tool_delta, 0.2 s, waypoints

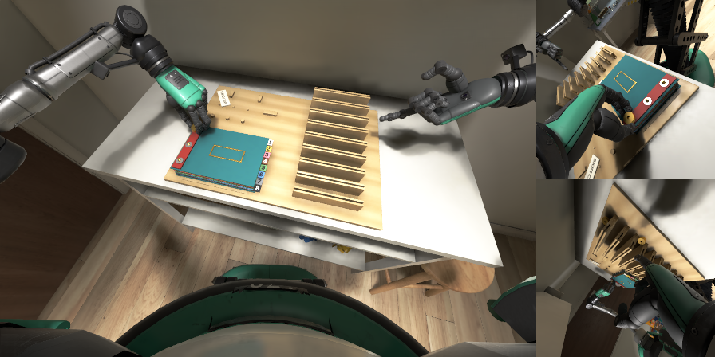R 289 250 361, -94 -26 21, -26 97 4, 56, tips 17 21 106, 27 143 97, 6 40 64, -10 38 59, -21 38 54. L -197 379 381, 0 100 -1, -86 0 52, 21, tips 16 -27 125, 24 -64 126, 6 -63 126, -10 -43 56, -22 -42 51. Base. Head 1 52. Camera 447, 0 87 50, 100 0 0

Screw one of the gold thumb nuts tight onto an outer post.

R500500500i500500500m500500501r500500500l500500500 L502499500501500407508t500503500i500494500m500495500r500501503l500501503 B500500500 E500500
